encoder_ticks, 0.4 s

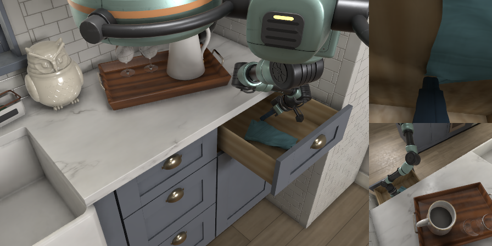R joints -47 58 116 80 -26 -84 -127, 496 127 754, 21 57 -79, -94 35 0, 0. Torso joints 643. Camera -714 -56 1695, 71 33 -63, 39 -92 -4
1513,2712,3362,2959,1748,1093,603,0,643

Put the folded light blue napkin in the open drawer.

1438,2740,3332,3118,1654,1047,613,40,644
